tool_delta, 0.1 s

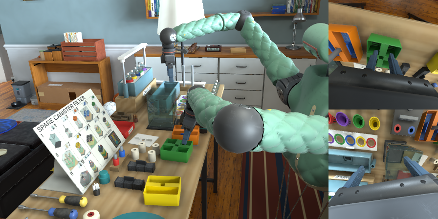R 7 470 1546, 0 100 0, 7 0 -100, 110. L 59 632 1150, -24 97 8, -32 0 -95, 31. Base. Camera 717, -2 39 92, 100 5 0

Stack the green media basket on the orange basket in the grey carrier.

R500500500500500500500 L504501520500500500500 B500500500
